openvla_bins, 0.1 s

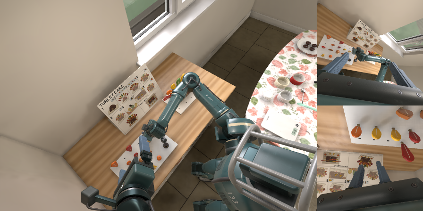R -80 145 1002, -36 11 93, -41 88 -26, 33. L -70 142 457, -15 -35 93, 48 -84 -24, 110. Base. Camera 1114, -8 -47 -88

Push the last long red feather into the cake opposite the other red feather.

116 148 123 128 125 143 77 128 128 128 128 128 128 255 128 128 128
